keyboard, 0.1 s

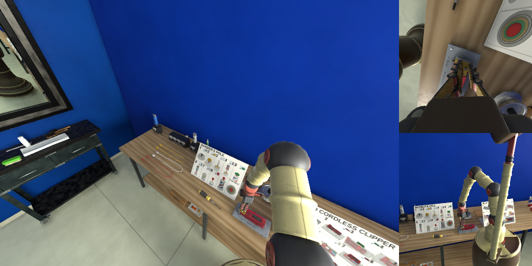R 298 942 451, 0 100 -1, 24 1 97, 14. Base. Camera 1013, 0 59 81, 100 0 0

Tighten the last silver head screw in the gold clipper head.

> f1 q1 x14
